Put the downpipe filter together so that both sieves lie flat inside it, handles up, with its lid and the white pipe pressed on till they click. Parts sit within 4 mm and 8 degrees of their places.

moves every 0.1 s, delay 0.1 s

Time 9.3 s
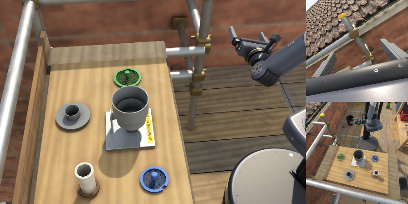C549 R586701503493506600597526506110e632625440

hold
B504497500
B513490500
B525481500
B536474499
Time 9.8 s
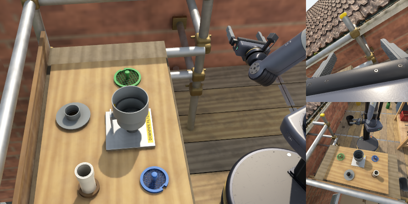C549 R580701504493506600596526506110e625625441

B543469499
B545467499
B543468500
B537473500
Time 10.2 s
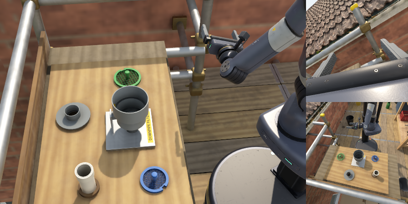C549 R555701507493506600597525505110e602625443

B528479499
B515488499
hold
hold
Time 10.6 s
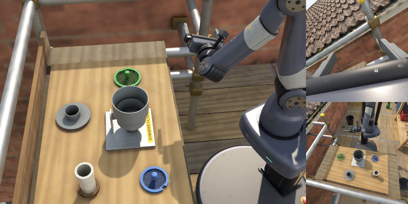C549 R546701509493506600597525505110e592625445

hold
hold
hold
hold
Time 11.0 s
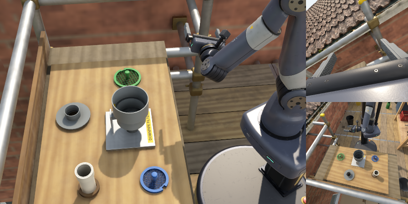C549 R546701508493506600597526505110e592625445

hold
R496505490496502504497
R492511477492504509489
R486517462487507515500
R483522452483510520492
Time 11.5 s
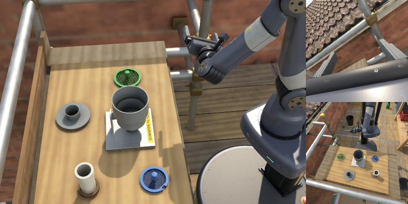C549 R544704502496514599594535498099e590625441

R480525447481511521500
R480526445481512521492
R480527444480513521500
R479527444480514521493
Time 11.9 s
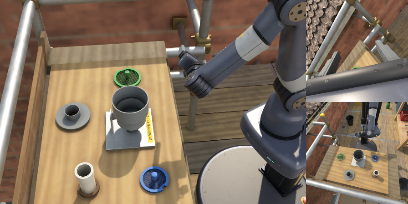C549 R535715478504540591576558471084e585627434

R479527444480515520500
R479527444479516519493
R479527444479517519500
R478527444479517518493
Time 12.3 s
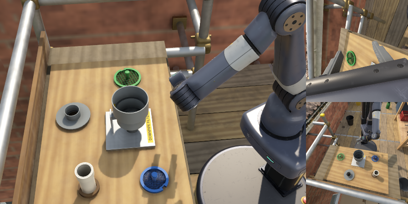C549 R527726457507564577551564442070e580630430

R478527443479518516500
R478527443479519515495
R479527444478520513500
R478527443477521512500
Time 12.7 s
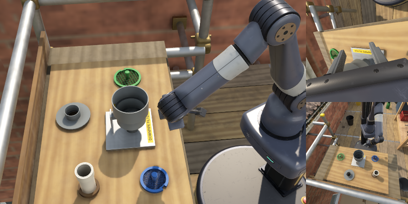C549 R517739429506587548512548413058e572635424

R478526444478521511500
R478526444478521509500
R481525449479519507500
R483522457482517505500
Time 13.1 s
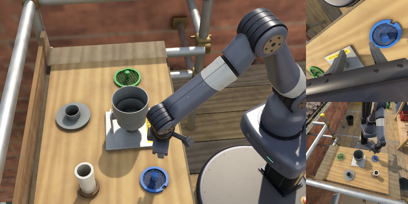C549 R507751404503599517478517404058e565641419

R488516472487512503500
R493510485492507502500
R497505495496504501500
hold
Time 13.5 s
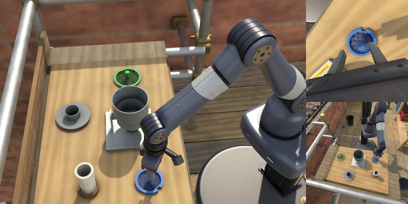C549 R503757393500600501463501407058e561644418

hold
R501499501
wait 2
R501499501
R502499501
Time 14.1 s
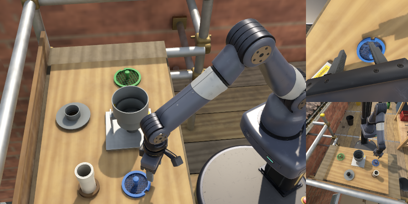C549 R503757393500600500462500407058e561644418

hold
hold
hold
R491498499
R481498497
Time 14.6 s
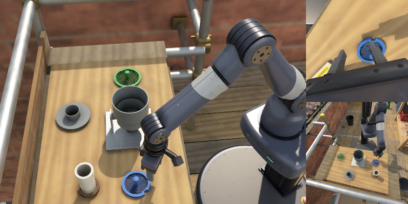C549 R503757393500600500462500407058e562644418

R470503494
R465510493
R474519495
R488525498
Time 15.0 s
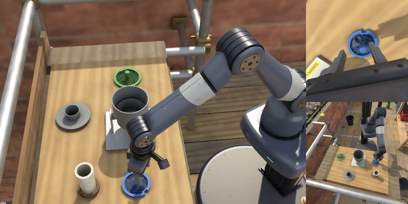C549 R489760390500600500462500407058e552654415

R496521500
R500514501
R501506501
hold
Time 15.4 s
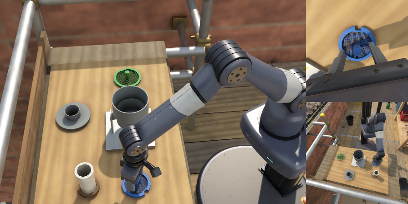C549 R488768390500600500462500407058e549658414

hold
R501500500500500500460
R501500500500500500460
R501499501500500500461
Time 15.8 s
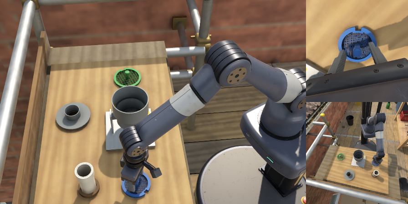C549 R488769390500600500462500407048e549658414

hold
hold
hold
hold
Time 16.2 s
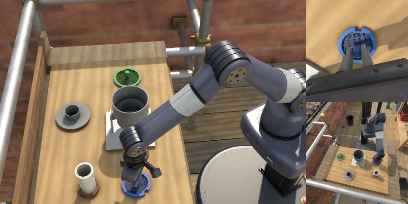C549 R488769390500600500462500407019e549658414

hold
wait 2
R500488501500505500490
R500476503500512500500
R500464508499523501500
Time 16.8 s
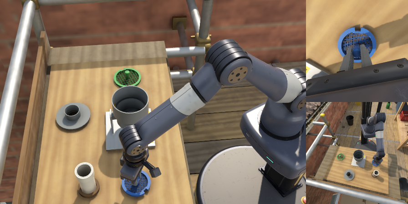C549 R488764390500600500455500411018e551655415

R499458513499532500500
R499453516500536500500
R499454517500537499500
R499455520500537500500
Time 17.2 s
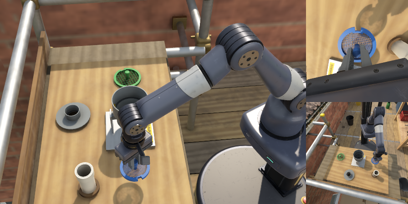C549 R487745396500600500416500446018e557646421

R498458522500537500500
R498459526500537500500
R497462530500537499500
R497467534500537500500
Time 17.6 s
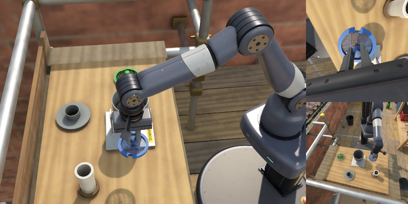C549 R486727407500600500400500499018e563640427

R497472538500537500500
R497480542500537500500
R495488546500537500500
R495496548500536500500
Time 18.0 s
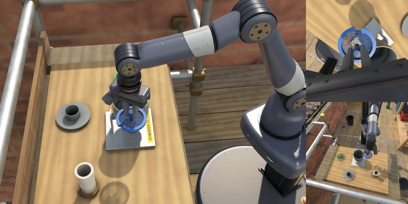C549 R484718425500600500415500553018e565638435

R496501547500536500500
R497504541500532500500
R497504534501526500500
R498503523501518500500
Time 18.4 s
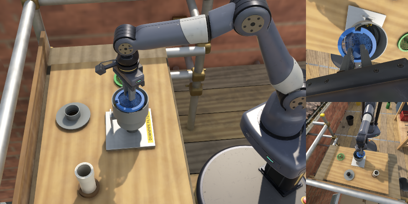C549 R482719443500600500449500586018e563638442

R500503512500510500500
R501502504500504500500
R501500501
hold
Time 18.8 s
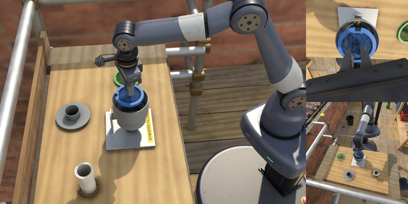C549 R482720447500600500458500591018e563639444

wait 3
R502507501
R502515501500501500500
R501523501
R501528501
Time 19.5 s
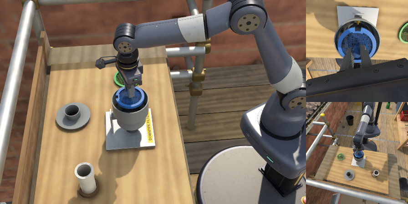C549 R482725447500600500458500591018e561640444

R501530500
R501529500
R501528500
R501525500
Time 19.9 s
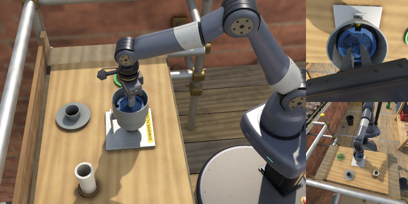C549 R482738447500600500458500591018e557643444

R501521500
R501518500
R501514500
R501509500
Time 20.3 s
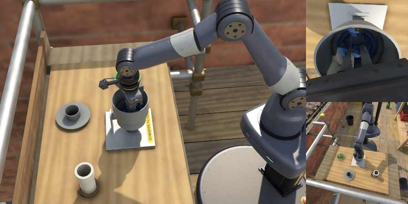C549 R482747447500600500458500591018e554646444

R500505500
R500502501
R501501501
hold
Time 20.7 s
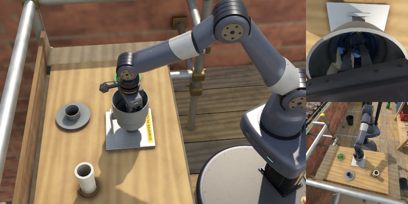C549 R482750447500600500458500591018e554647444

hold
hold
R501499500500500501516
hold
R501499500500500500500
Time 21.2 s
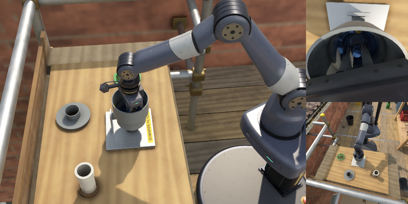C549 R482750447500600500458500591030e554646444

hold
R500493500
R500481500500501500500
R500465503500503500500
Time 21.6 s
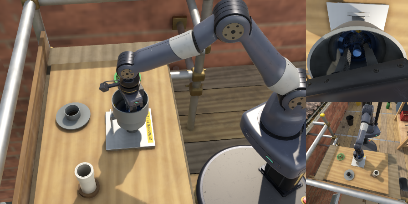C549 R482746447500600500459500591034e555645444

R500450508500506500500
R499448518500508500505
R498458530500508500500
R496477544500508500505
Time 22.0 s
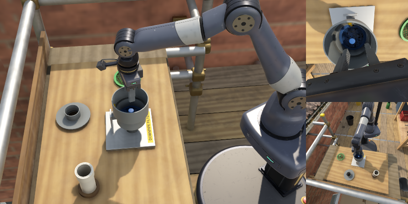C549 R482726455500600500469500595039e561641447

R495496555500508500500
R494511560500509500506
R494522560500509500500
R495529557500509500505
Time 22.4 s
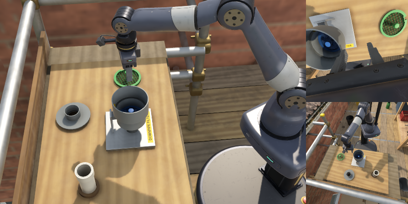C549 R479728476500600500480500598050e558644455

R495533554500508500500
R495537552501508500503
R496540549501509500500
R496541544501509501500
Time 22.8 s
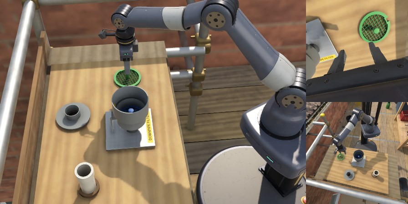C549 R477745503501600500495500600058e549659471

R497539537500507501500
R498531526500506500500
R499520514
R500509505501502501500
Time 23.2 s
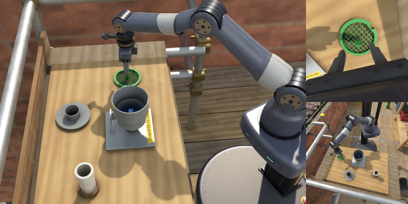C549 R475759515501600499503501600058e545671479

R501503501
hold
hold
hold
hold
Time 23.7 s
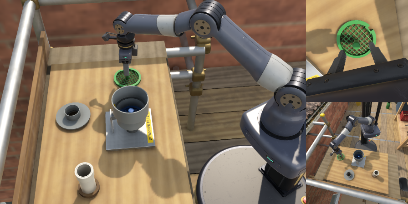C549 R475760515500600500504500600058e545671479

hold
R500499498
hold
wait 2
R501511500
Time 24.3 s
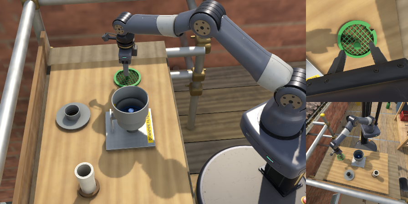C549 R475760515500600500504500600058e545671479

R501522500
R501522500
R501514500
R501507500
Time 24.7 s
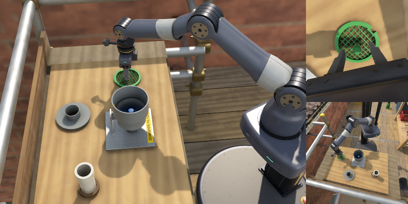C549 R475768515500600500504500600058e543675480

hold
hold
R500499499500500500460
R500499499500500500460
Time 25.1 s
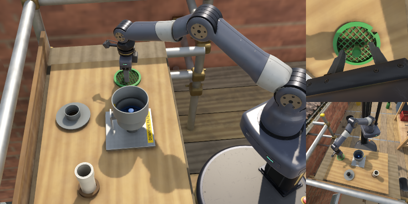C549 R475769515500600500504500600053e543675480

R501499499500500500461
hold
hold
hold
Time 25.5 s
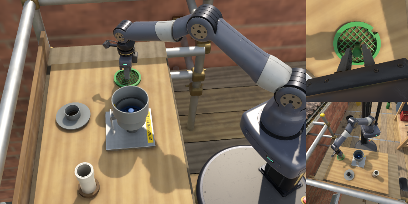C549 R475769515500600500504500600019e543675480

hold
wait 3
R501488499500497500490
R501474496500493500500
R502459489500487500500
